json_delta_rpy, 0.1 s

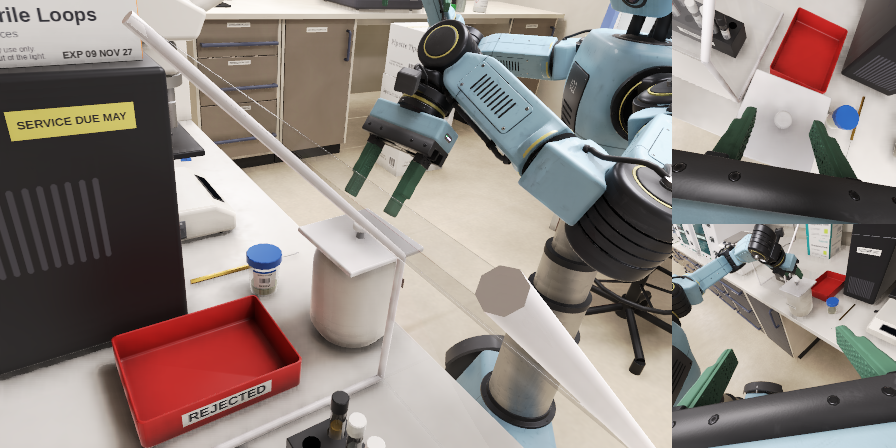R 433 -48 411, -12 88 -45, 99 14 -1, 110. L 416 442 217, 32 49 -81, 84 -55 0, 60. Camera 356 1022 508, 16 -85 -50, -97 -22 8

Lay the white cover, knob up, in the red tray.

{"left": {"position": {"x": 1.1, "y": 1.2, "z": -7.7}}}
